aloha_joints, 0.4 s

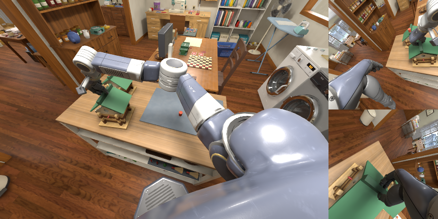R joints -2 92 -83 49 70 -70 -5, 650 43 232, 15 -36 -92, 64 75 -19, 13, tips 15 33 124, 25 60 126, 7 61 125, -10 43 56, -22 42 50. L joints 61 95 -41 97 79 -107 30, 465 307 427, 0 0 -100, -100 0 0, 96, tips 15 12 123, 21 -106 124, 4 -106 125, -13 -107 122, -28 -104 102. Torso joints 627. Base. Head -28 51. Camera 102 -34 643, 55 -30 -78, -47 -88 0
[1.071, 1.662, -0.722, 1.689, 1.380, -1.865, 0.523, 1.00, 0.015, 0.012, 0.123, 0.021, -0.106, 0.124, 0.004, -0.106, 0.125, -0.013, -0.107, 0.122, -0.028, -0.104, 0.102, -0.033, 1.609, -1.455, 0.848, 1.216, -1.216, -0.095, 0.13, 0.015, 0.033, 0.124, 0.025, 0.060, 0.126, 0.007, 0.061, 0.125, -0.010, 0.043, 0.056, -0.022, 0.042, 0.050, 0.627, 0.000, 0.000, 0.000, -0.493, 0.895]

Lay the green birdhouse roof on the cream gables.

[1.064, 1.652, -0.716, 1.693, 1.369, -1.874, 0.522, 1.00, 0.015, 0.012, 0.123, 0.021, -0.106, 0.124, 0.004, -0.106, 0.125, -0.013, -0.107, 0.122, -0.028, -0.104, 0.102, 0.036, 1.585, -1.476, 0.947, 1.197, -1.135, -0.038, 0.00, 0.020, 0.056, 0.116, 0.022, 0.047, 0.121, 0.006, 0.050, 0.120, -0.011, 0.043, 0.056, -0.021, 0.042, 0.051, 0.629, 0.000, 0.000, 0.000, -0.491, 0.893]
